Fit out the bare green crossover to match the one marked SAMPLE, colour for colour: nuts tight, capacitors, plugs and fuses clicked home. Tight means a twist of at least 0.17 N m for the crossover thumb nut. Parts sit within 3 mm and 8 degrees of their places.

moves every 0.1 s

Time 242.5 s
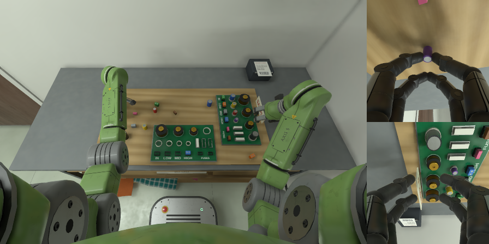C560 R584649341500594534400500500037t518473646i518526646m482526647r482474647e556628258 L415673369467594510471500404009t518511645i518487645m482495646r482504646e445619286 E500560

L521477489500501500500
L538479480500503500500e513502482
L550483473499504500500e517505477
L554487471499504500500
L555491471499504500500
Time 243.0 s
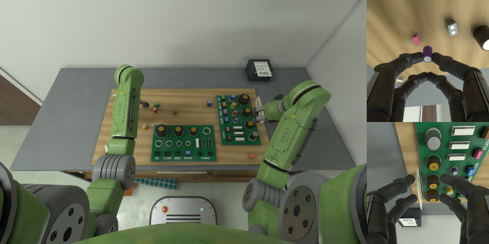C560 R584649341500594534400500500037t518473646i518526646m482526647r482474647e555628259 L436663358468594512466500406009t518511645i518487645m482495646r482504646e452621275 E500560

L555495472499504500500
L555497472499504500500
L555498471499504499500
L555498471499504499500
L556500471499504499500
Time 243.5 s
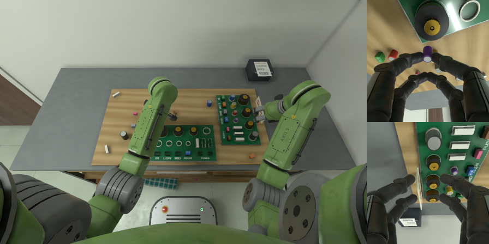C560 R584649341500594534400500500037t518473646i518526646m482526647r482474647e555628259 L466661343468594515458500409009t518511645i518487645m482495646r482504646e458619264 E500560

L556502471499504499500
L556503470499504499500
L553505472499504500500
L549508474499504500500e514499499
Re500500501 L538513480499503499500e511504500
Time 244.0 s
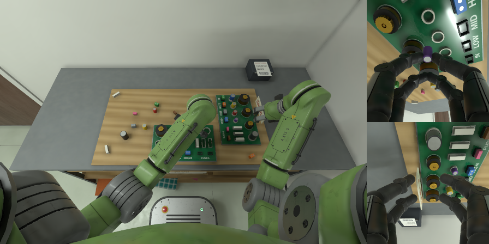C560 R584649341500594534400500500037t518473646i518526646m482526647r482474647e555628259 L496663328469594517451500413009t518511645i518487645m482495646r482504646e464616261 E500560

L522518488
L509515494500501499500
L502507497
hold
L499499500500500499500
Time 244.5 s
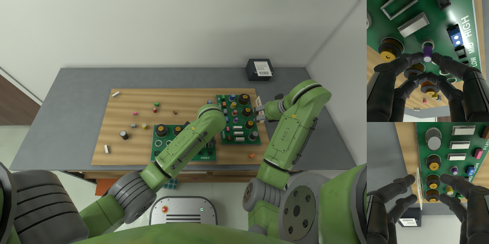C560 R584649341500594534400500500037t518473646i518526646m482526647r482474647e555627259 L502668325470594517450499414009t518511645i518487645m482495646r482504646e466618260 E500560

hold
L499501499
L499504499
L499507499
L499507499
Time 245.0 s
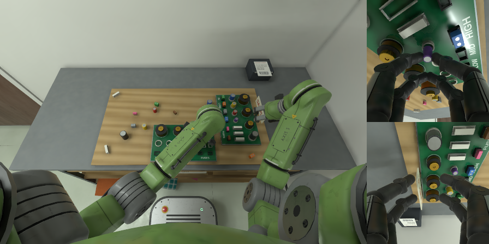C560 R584649341500594534400500500037t518473646i518526646m482526647r482474647e555627259 L501670325470594517450500414009t518511645i518487645m482495646r482504646e466619260 E500560

L499507499
L498508499
L498508499
L498509498
L497509498
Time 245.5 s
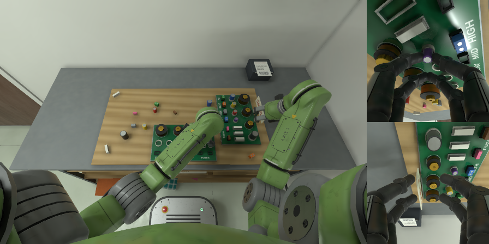C560 R584649341500594534400500500037t518473646i518526646m482526647r482474647e555627259 L502673326471594517450500414009t518511645i518487645m482495646r482504646e465620261 E500560

L497509499t500472483
L498506499
L499502499
L500499499
L500497499
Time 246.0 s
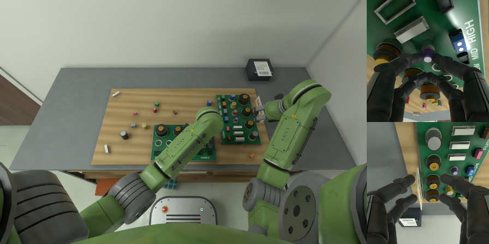C560 R584649341500594534400500500037t518473646i518526646m482526647r482474647e555627259 L501673325471594517450500414009t518512645i518487645m482495646r482504646e465620260 E500560

L500497499
L500497499
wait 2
L500499499t500477488i500533481m500534477r500466476
L500501499t500492497i500512495m500513494r500487494
Lt500501500i500499500m500499500r500501500
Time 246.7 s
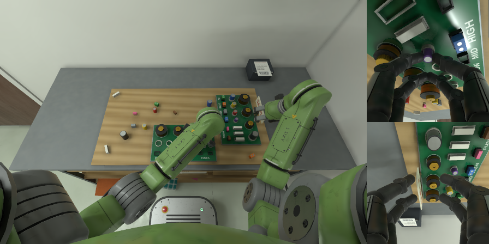C560 R584649341500594534400500500037t518473646i518526646m482526647r482474647e555627259 L502673325470594517450500414010t518512645i518487645m482495646r482505646e466620260 E500560

hold
Lt500501500i500499500m500499500r500501500
Lt500501500i500498500m500499500r500501500
Lt500506499i500494500m500494499r500506499
Lt500511500i500490500m500486499r500514499
Lt500507501i500496501m500490500r500510500
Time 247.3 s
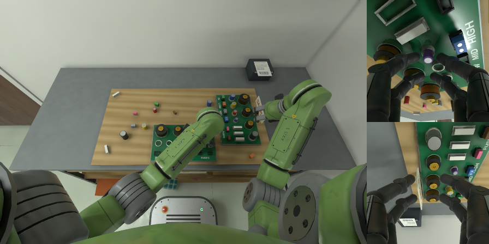C560 R584649341500594534400500500037t518473646i518526646m482526647r482474647e555627259 L502673325470594517450500414028t518522645i518478646m482485646r482515646e465620260 E500560

L498491500t500505501i500496501m500491501r500510501
L498479500t500507501i500493501m500490501r500510501
L486476509500501500500t500512500i500487500m500486500r500514500
L467481524500503500500i500489500m500488500r500513500
L454487533500503500500t500504500i500495500m500492500
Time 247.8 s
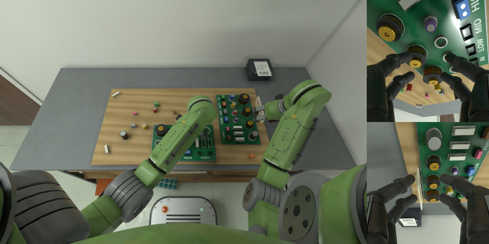C560 R584649341500594534400500500037t518473646i518526646m482526647r482474647e555627259 L492664332471594518447500415053t518535646i518467646m482469647r482531647e463618261 E500560

L450492536500504500500i500499500r500504500
L450495537500504501500
L451497537501504501500
L451497537501504500500
L451498536501504500500
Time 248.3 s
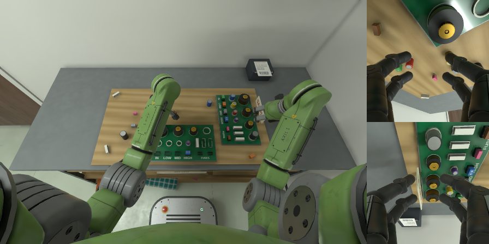C560 R584649341500594534400500500037t518473646i518526646m482526647r482474647e555627259 L466662353473594519441499419052t518534646i518466646m482467647r482533647e459619268 E500560

L450499536501505501500
L450500537501505501500
L450500537501504500500
L451501536502504500500
L451502536502504501500
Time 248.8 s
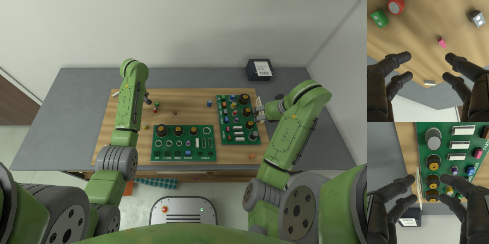C560 R584649341500594534400500500037t518473646i518526646m482526647r482474647e555627258 L439663373475594521435499424052t518534646i518466646m482467647r482533647e452618282 E500560

L451503536501504501500
L451504537501505500500
L451505537502505500500
L454507535502504501500
L458509532501504501500
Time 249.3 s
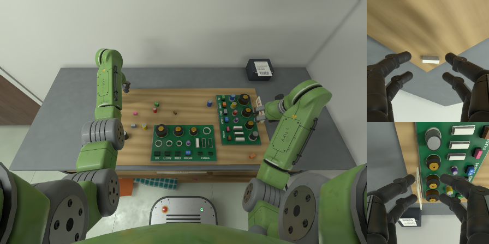C560 R585649341500594534400500500037t518473646i518526646m482526647r482474647e556627258 L413666393476594523429499429052t518534646i518466646m482467647r482533647e442611300 E500560

L466511525
L477512516502502500500
L488510508
hold
L501500500
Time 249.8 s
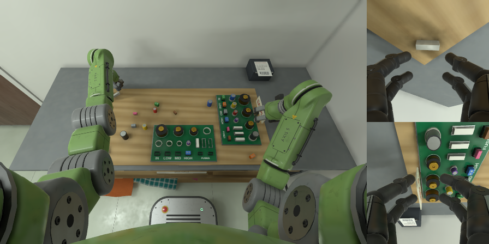C560 R585649340500594534400500500037t518473646i518526646m482526647r482474647e556627258 L404671399477594524428500431052t518534646i518466646m482467647r482533647e435605309 E500560

hold
hold
hold
hold
L501500499
hold
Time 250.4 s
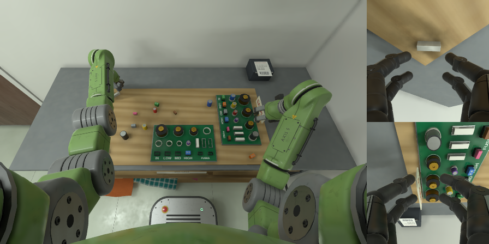C560 R585649341500594534400500500037t518473646i518526646m482526647r482474647e556627258 L404672400477594525428500431052t518534646i518466646m482467647r482533647e436606309 E500560

hold
L500500499
L500506498
L500511497500499500500
L500510498
L500505499
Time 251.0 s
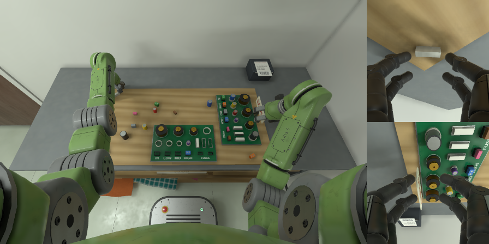C560 R585649341500594534400500500037t518473646i518526646m482526647r482474647e556627258 L404675399476594524428500430052t518534646i518466646m482467647r482533647e435606309 E500560

L500502499
hold
hold
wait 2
L500498498
hold
